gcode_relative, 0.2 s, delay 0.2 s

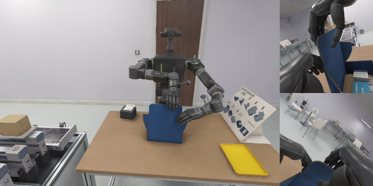R 585 60 268, 36 0 -93, 93 1 36, 32, tips 15 23 124, 21 70 125, 4 70 126, -13 71 122, -28 73 109. L 583 114 182, -12 -55 -83, -52 74 -42, 58, tips 15 -10 124, 21 -83 125, 4 -83 125, -13 -84 122, -28 -86 109. Base. Camera 1474 30 727, -91 -20 -37, -20 98 -3

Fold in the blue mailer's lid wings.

T1 G91 G1 X-1.0 Y-0.9 Z0.3 A0.0 B0.0 C0.0 S32.6
T2 G91 G1 X-1.5 Y-0.7 Z1.3 A0.0 B0.0 C0.0 S58.3
